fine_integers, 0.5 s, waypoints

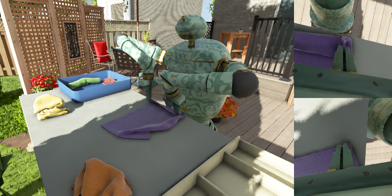R 386 -92 833, 1 10 -100, -100 -9 -2, 3. L 371 122 833, -46 -1 -89, -1 100 0, 3. Base. Camera 975 620 1232, -58 -72 -39, -78 62 1
38598,-9229,83289,-22544,20677,891,291,37055,12241,83253,139,-26667,38,300,0,0,0

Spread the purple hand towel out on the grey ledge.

38916,-8985,84376,-22389,20967,876,169,37428,12286,84450,-2729,-27310,932,54,-2,-12,-1
